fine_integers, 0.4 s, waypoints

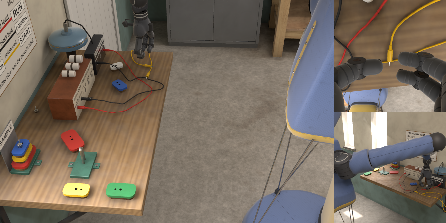R 797 -297 69, -1 0 -100, -5 -100 0, 21, tips 0 -22 158, 15 20 160, -15 21 160. Base. Camera 233 1197 1057, 23 -73 -64, -96 -27 -4
79731,-29732,6920,-31383,715,212,2066,0,-2243,15817,1517,2043,16005,-1517,2104,15998,0,0,0

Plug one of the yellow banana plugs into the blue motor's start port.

80352,-29603,45,-31395,725,219,2110,0,-2267,15831,1517,2074,16020,-1517,2135,16013,9,3,-2
